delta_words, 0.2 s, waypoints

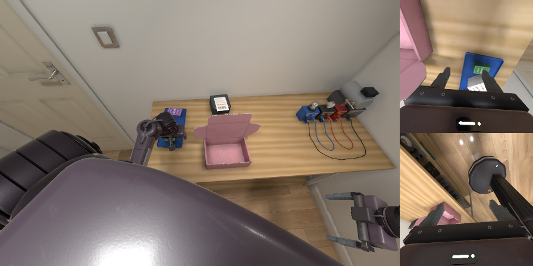R 409 533 23, -32 94 13, -37 0 -93, 110. L -121 680 391, 5 97 23, -100 6 -4, 76. Head 27 58. Camera 807, 0 85 53, 100 0 0

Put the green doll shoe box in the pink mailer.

R away 1 tipaway 0 L left 33 down 12 away 35 tipnear 2 cw 1 tipleft 2
